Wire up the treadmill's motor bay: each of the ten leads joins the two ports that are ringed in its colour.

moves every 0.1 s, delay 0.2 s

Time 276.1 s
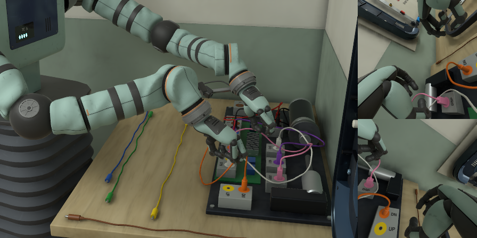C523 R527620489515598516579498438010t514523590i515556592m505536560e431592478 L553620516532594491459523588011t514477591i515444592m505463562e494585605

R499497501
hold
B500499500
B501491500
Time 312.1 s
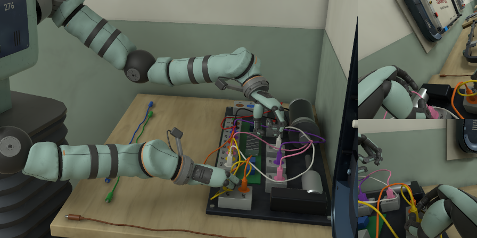C523 R533642499557559557576488436001t519529591i515547592m505538553e421605467 L555622515498591458436531570011t514478590i514444592m506464562e476599580

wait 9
Rt498527476i507473473
hold
hold
R499499499t499520486i505479484
R499498499t499505497i501494497
R499497499t500499500i500501500
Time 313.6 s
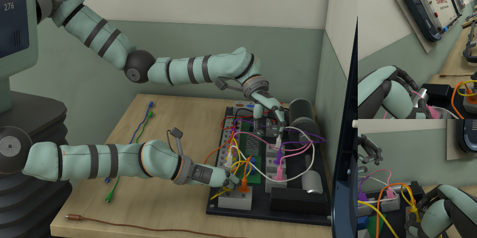C523 R533642499557560557576488436001t519529591i515547592m505538553e421605467 L555622515498591458436531570011t514478590i514444592m506464562e476600580

R499497500500501501500t500499500i500502500
R499496500496501505500t500498499i500503500
R499494501491501510500t500498499i500503500
R499493501489501513500t499496499i499506499m500499502e516481496
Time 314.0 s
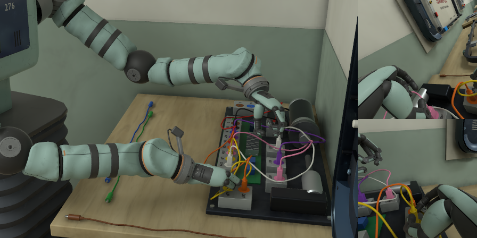C523 R533642499555563555576489436005t519526591i515549592m505538553e421605466 L555622515498591458436531570011t514478590i514444592m506464562e476600580

R499494501488500514500t497498500i499504500m500499506e517480500
R499494501488500514500t497500500m500498506
R498494501489501514500m500499506
R498493501489501514500t498501500m500500504
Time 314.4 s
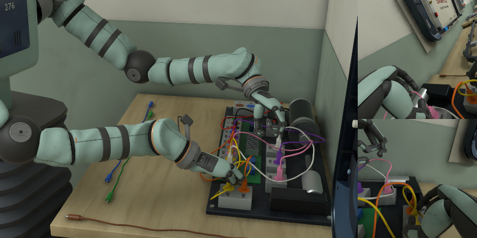C523 R532641499541581542577493437009t517524591i515554592m505536558e428598467 L555622515498591458436531570011t514478590i514444592m506464562e476600580

R499493502489501514500t499501500i500500499m500501503
R499494502488501514500e519474521
R499495501489501513500e518471522
R499495500493501508500e512479516
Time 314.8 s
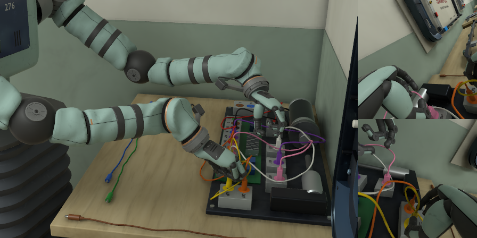C523 R532639499523594526577499436008t515525590i515554591m505536562e435589474 L555622515498591458436531570011t514478590i514444592m506464562e476600580

Re504492507
hold
hold
hold
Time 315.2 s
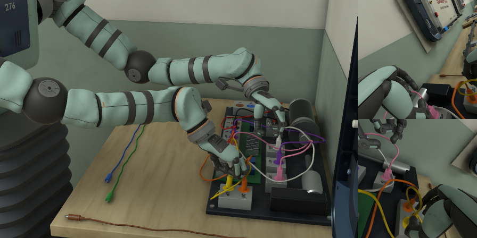C523 R532639499516597520577500436008t515525590i515554591m505537562e437584477 L555622515498591458436531570011t514478590i514444592m506464562e476600580

R498498499
Rt500504500i501495500
R499499498500499500500
hold
Ri500498500
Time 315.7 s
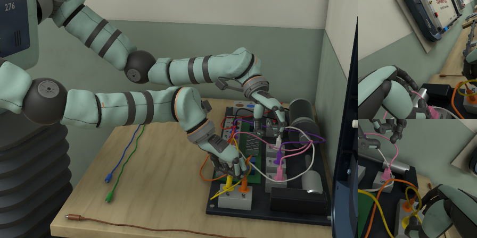C523 R532639499516597520577500436005t515527591i515552591m505537562e438584477 L555622515498591458436531570011t514478590i514444592m506464562e476600580

R498498499500500499500t500501500
Rt500500499i500498499
Rt501508495i502491495m500500498
Rt501515491i503485491m500500497
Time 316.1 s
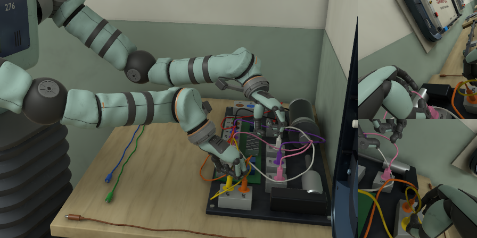C523 R532639498517597520577500436001t515529591i515549591m505537562e437584477 L555622515498591458436531570011t514478590i514444592m506464562e476600580

Rt502515491i503486491
Rt501512494i501489494m500500497
Rt501508497i501493497
R497499499t501506498i501494498m500500497
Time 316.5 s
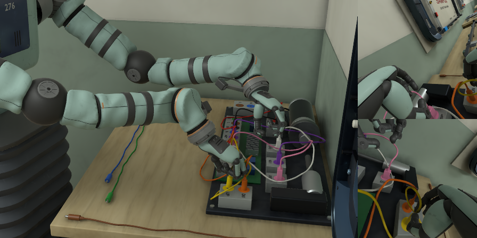C523 R532639499517597520577500436000t515530590i516546590m506537559e437584477 L555622515498591458436531570011t514478590i514444592m506464562e476600580

R497500500t500504498i500496498e502496499
R497502501t500503499i500497499m500500497e502495499
R496503501e501497501
R496503501t500502500i500498500m500500499e501498501
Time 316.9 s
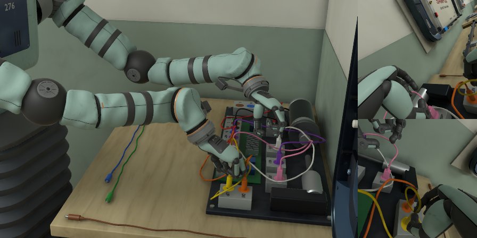C523 R532638499517597520577499436000t515530590i516545591m506537556e438583476 L555622515498591458436531570011t514478590i514444592m506464562e476600580

R497504500m500500501e501497502
R498506499t500501500i500499500m500500503e502498504
R498508499m500500503e501499505
R498510499m500500503e501500505
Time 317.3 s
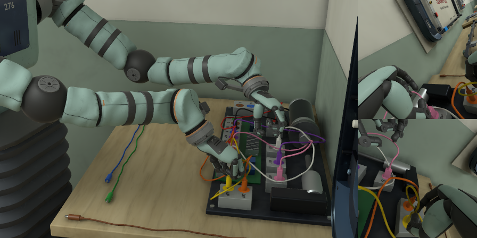C523 R531639499517596520577499436000t515530590i516546591m506537555e438582476 L555622515498591458436531570011t514478590i514444592m506464562e476599580

R498511499t499503500i500497500e501500505
Rt500506499i501495499m499500500
R499510499t500510497i501491497m500500498
Rt501514494i502487494
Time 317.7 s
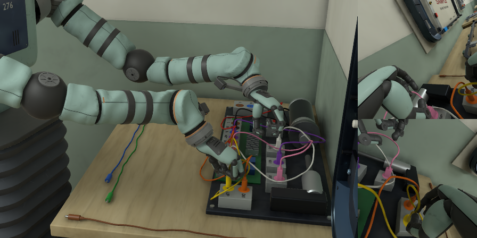C523 R531640499518596520577499437000t516529588i516546590m506537558e439581476 L555621515498591458436531570011t514478590i514444592m506464562e477599580

Rt501515494m500500497
hold
Rm500500498
hold
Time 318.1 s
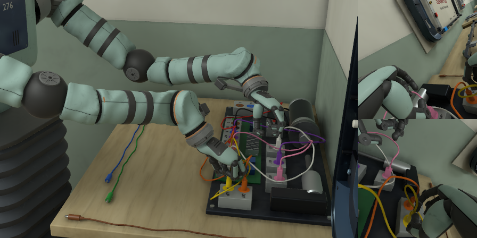C523 R532640499518596520577499437000t514530588i517546589m505537556e439581476 L555622515498591458436531570011t514478590i514444592m506464562e477599580

Rm500501498
R497507498
R496504497t502514495
R496503496
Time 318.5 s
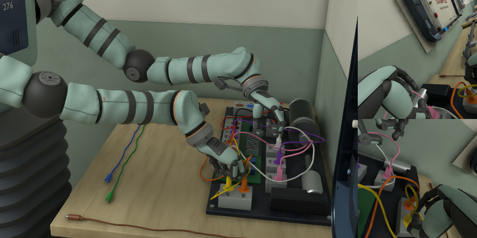C523 R532640499518596520577499437000t514530588i517546590m505537553e439581476 L555622515498591458436531570011t514478590i514444592m506464562e477599580

R496503496t502512495i501490495
R496505496t502509496i501492496
R497504500t501504499i499500500
R497507500t500502500i499502501
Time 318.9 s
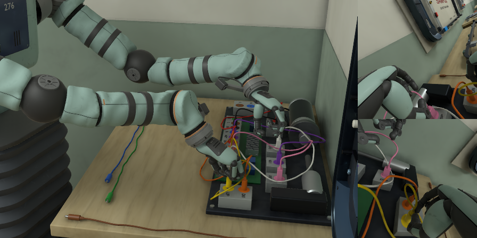C523 R531640498517596520577500436000t515533588i517542589m505538553e438582473 L555622515498591458436531570011t514478590i514444592m506464562e476599580

R498509500t500501501i499502502
R498510500t500499502i499503502m500500501
Rm500500502e501499506
Rt500500502i499501503
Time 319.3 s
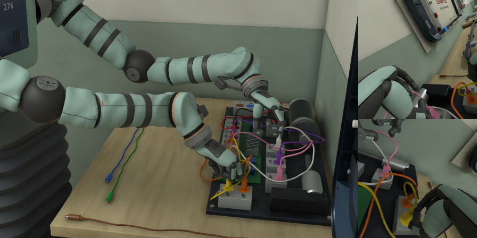C523 R531641498518596520577499437000t515534587i516543588m505538553e438582474 L555621515498591458436531570011t514478590i514444592m506464562e476599580

Rt501502501i500499502
Rt501506499i501495499
Rt501504499i501493498m500500499
Rt501501500i500495499
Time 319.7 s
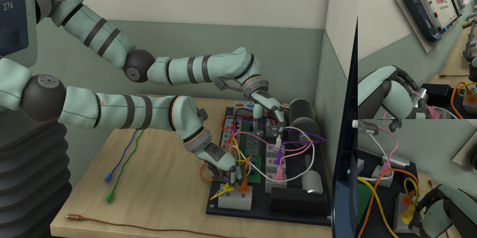C523 R531644497517597520577500436000t514535588i516545590m505538555e438582474 L555622515498591458436531570011t514478590i514444592m506464562e476599580

Rt501500501i500497500
Rt501500501
Rt501499501i500499500m500500501
R498499501m500500502
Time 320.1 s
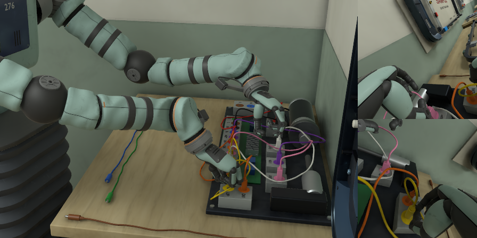C523 R531643497517597520577500436000t514534589i516544591m505538554e438582474 L555622515498591458436531570011t514478590i514444592m506464562e476600580

R499499500t501495501i499504500m500501503
R499499499t501492501i499508500m500499506
Rt501492501i499509500m500499503
Rt501492502m500500502
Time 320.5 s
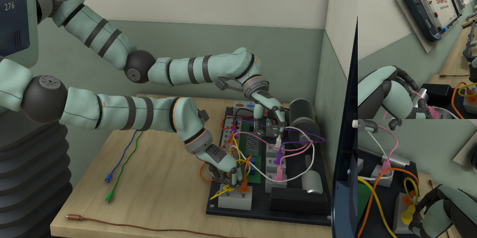C523 R531643497517597520577500436000t514532589i516547591m505538557e438582474 L555622515498591458436531570011t514478590i514444592m506464562e476599580

Rt502494502m500500502
R498497500t501498501
R499494501m500500502
R499491502t500501499m500500502
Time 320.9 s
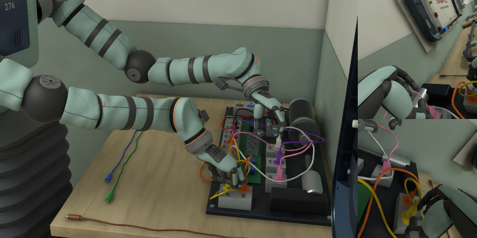C523 R531643497517597520577500436009t515524591i515553591m505537560e438582474 L555622515498591458436531570011t514478590i514444592m506464562e476599580

R499490503
R499490503
R499491503
R499493502
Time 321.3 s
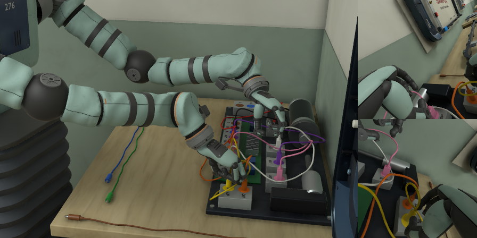C523 R532640498517597520577500436008t515525590i515553591m505537562e439581475 L555622515498591458436531570011t514478590i514444592m506464562e476599580

hold
hold
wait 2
R497498499
hold
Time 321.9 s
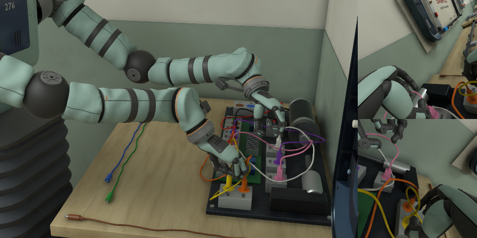C523 R532639499517597520577500436008t515525590i515553591m505537562e439580475 L555622515498591458436531570011t514478590i514444592m506464562e476599580

hold
hold
R499498500t499504500i500496500
hold
R499498500t500504500i501495500e503495504
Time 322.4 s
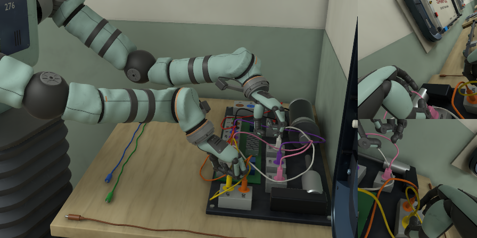C523 R532639499517597520577500436007t515525590i515553591m505537562e439580475 L555622515498591458436531570011t514478590i514444592m506464562e476599580

Ri500497500e503495503
hold
Rt500498500
Rt501504498i501495497m500500499
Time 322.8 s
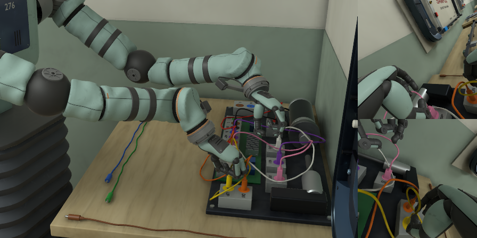C523 R532639499517597520577500436001t515529590i515548592m505537562e440579475 L555622515498591458436531570011t514478590i514444592m506464562e476599580

Rt501510495i502489494m500500497
Rt502515492i503486491
Rt501512494i502489494m500500497
Rt501508497i500493497m500500497
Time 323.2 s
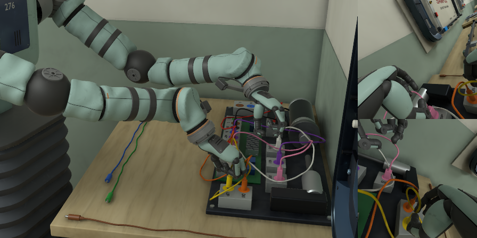C523 R532639499517597520577500436000t515530590i517545590m505537560e440579475 L555622515498591458436531570011t514478590i514444592m506464562e476599580

R497500500t500505498i500495498
R497501499t501504499i501496499m500500497
R496502499t500503499i500497499
R496504499t500502499m500500498
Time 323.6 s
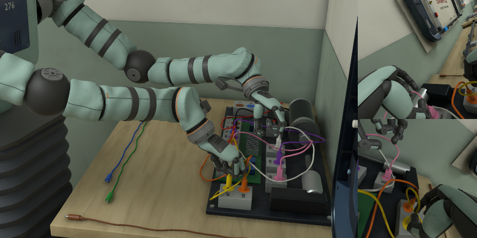C523 R532638499517597520577500436000t515530590i516545591m505537556e440579475 L555622515498591458436531570011t514478590i514444592m506464562e476599580

R497504499i500498499
R498505499t500501500i500498500m500500501
R498507499i500499500m500500503e501499506
R498508499t500502500i500498500e502498506
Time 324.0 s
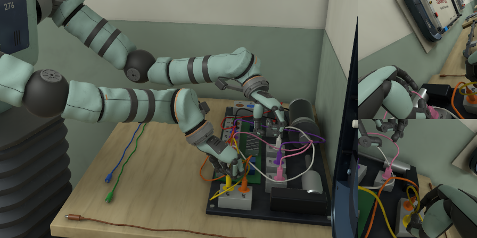C523 R531639499517596520577499436000t515529589i516545591m505537555e439579475 L555622515498591458436531570011t514478590i514444592m506464562e476599580

R499510499t500505499i501496499m500500501e501500506
R499510499t500507498i501494498m500500499e501501506
R499510499t501511497i502491497m500500498
Rt501515495i502488495m500500498
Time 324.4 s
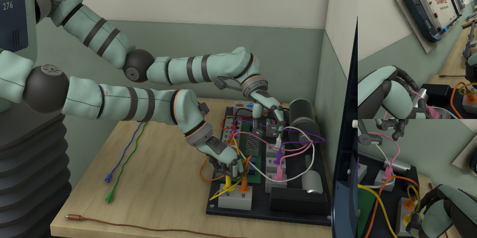C523 R531640499517596520577499436000t516529588i516545589m505537557e440578475 L555622515498591458436531570011t514478590i514444592m506464562e477599580

Rt501516494i502487494m500500498
Ri503487494m500500498
Rm500501498
hold
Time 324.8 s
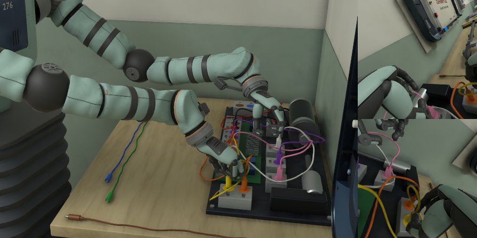C523 R531640499517596520577499436000t516529588i516545590m506537554e440577476 L555622515498591458436531570011t514478590i514444592m506464562e477599580

R498509499
R498506498
R498503498
R498503497t501514495i502488494
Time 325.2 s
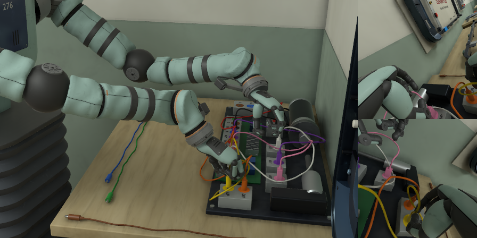C523 R531640499517596520577499436000t515529589i516545590m506538553e440577475 L555622515498591458436531570011t514478590i514444592m506464562e477599580

Rt501512495i502489494
R497506498t500509497i501492496
R497508499t500506498i501494497m500500499
R497510500t500504499i501495498
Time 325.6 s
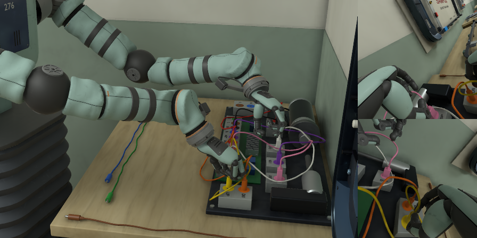C523 R532640498517596520577499436000t515530589i516546591m506538553e440577474 L555622515498591458436531570011t514478590i514444592m506464562e476599580

R498512500
Rt500506499i501494498
R498508500500500501500t500508498i501492497m500500501
Rt501511497i502490496
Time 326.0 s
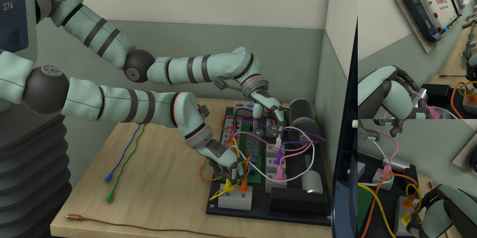C523 R531641498517596520577499436000t515530588i516546590m506538552e440578475 L555621515498591458436531570011t514478590i514444592m506464562e477599580

Rt501512496i502489495
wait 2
R498502500t500506498i501494498
R498497500t499500500i500499500
R498497500t500499500i500501500
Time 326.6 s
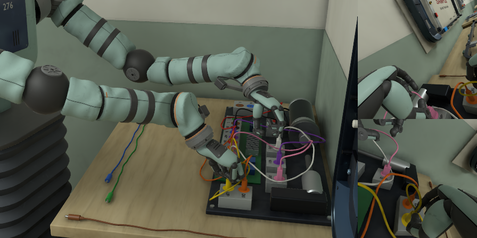C523 R531641498517597520577500436000t516530589i516546590m506538553e440578475 L555622515498591458436531570011t514478590i514444592m506464562e477599580

R496495498t500498499i500502499e501496493
R488485491t500497500i499503500e497493473
R479474483t500495500i499506500m500500501e493491455
R474468481499499501500t500495501i499508501m500499504e491487454
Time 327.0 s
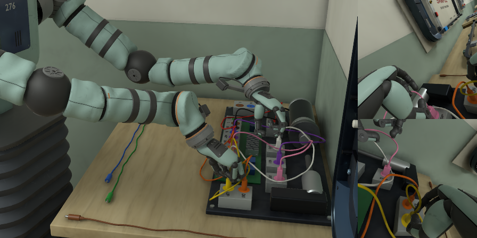C523 R531640497516597520577500436001t515529588i516547590m506538553e440577468 L555622515498591458436531570011t514478590i514444592m506464562e476600580

R475466484498498502500t499496501i499507501m500500505e492484462
R480462489497498502500t499498502m500500505
R485462494496498503500m500500505
R491475498m500499504
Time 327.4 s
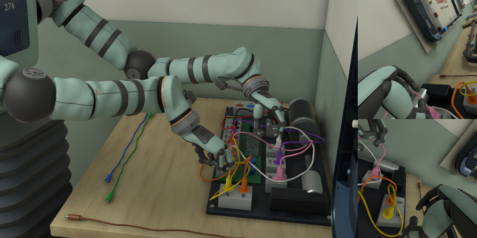C523 R521626490515597518578499438010t515523589i515555591m506537557e436570450 L555622515498591458436531570011t514478590i514444592m506464562e476600580

R496490500i500501500
hold
hold
hold
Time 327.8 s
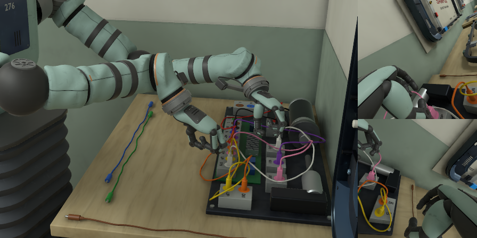C523 R518618489513598515579499439010t514523591i515556591m506536562e436567448 L555622515498591458436531570011t514478590i514444592m506464562e476600580

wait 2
R499499500
hold
R499498500
R499498500
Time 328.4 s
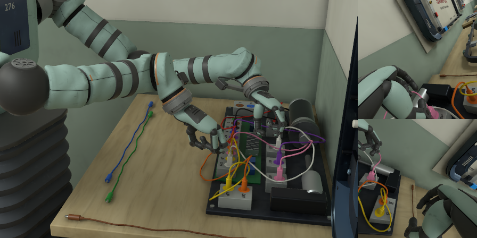C523 R518618489513598515579499439011t514523591i515556591m506536562e436567448 L555622515498591458436531570011t514478590i514444592m506464562e476600580

hold
B498503505
B494511518
B488521535
B483530550
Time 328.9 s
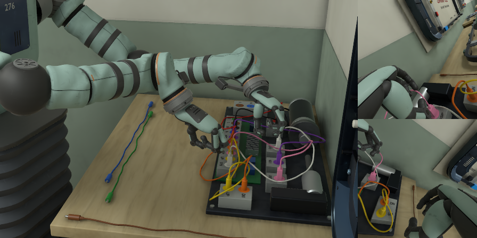C523 R519618493513598516581500441011t514523591i515556591m506536562e438567452 L555622520499591459434531569011t514478590i514444592m506464562e475600585

B480535559
B479535560
B481531552
B486523539
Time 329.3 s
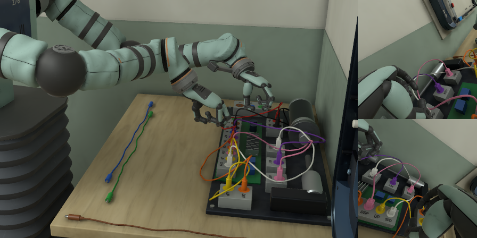C523 R523618535510598517589499455011t514523591i515556591m506536562e450567478 L554622567506591458424531556011t514478590i514444592m506464562e464600615

B493512521
hold
hold
hold
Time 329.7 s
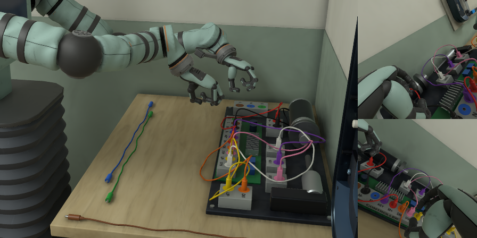C523 R521618552509598518592499462011t514523591i515556591m506536562e453567490 L550621587509591459420531550011t514478590i514444592m506464562e458599628

hold
hold
hold
hold
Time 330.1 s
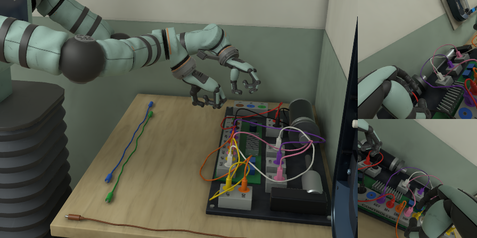C523 R522618551508598518592499462011t514523591i515556591m506536562e453567491 L551622586509591459420531551011t514478590i514444592m506464562e457600628

hold
R499499497500500500500t500499500 L498498498501499500500t500501500i500499500
R493500497495498501500t500497500i500503501 L492497504507496500500t500503500i500497499
R486502496490497503500 L484495511512493500500
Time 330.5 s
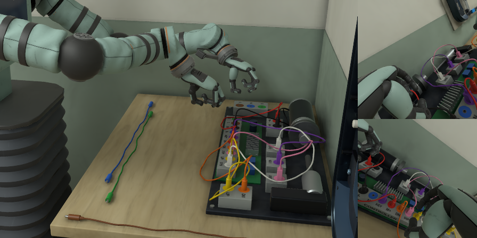C523 R522618551508598518592499462011t514523591i515556591m506536562e453567491 L550622586509591459419531550011t514478590i514444592m506464562e457600628

R477504493489497504500 L474495520514492500500i500498500
R470506489490497503500 L466498527513492500500
R467508487491497503500t500499500 L463501529512493500500
R467509486491497503500 L462503530511494500500
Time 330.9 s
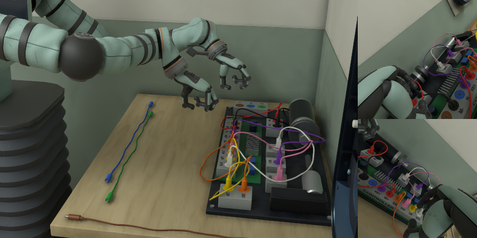C523 R513620548504600503594498466015t514520591i515559592m506536562e453566488 L540621595513597479414522546015t514480590i514441592m506464562e449607635

R467509486492497503500 L463508530510495501500
R467510486493498503500 L464511530510495501500e469515516
R467510487493498503500 L464513530509495501500
R466510487493498503500e497499491 L464514530508495501500
